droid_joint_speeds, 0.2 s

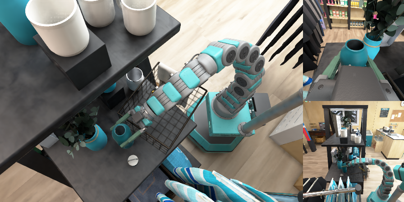R joints -41 1 17 22 -47 7 15, 656 299 153, 75 52 -41, 57 -82 0, 66. Torso joints 204. Camera 541 471 916, -1 -39 -92, -100 -1 2

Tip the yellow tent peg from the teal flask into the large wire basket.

[0.05, 0.00, -0.01, 0.02, -0.05, -0.03, 0.06, 0.31, 0.000]
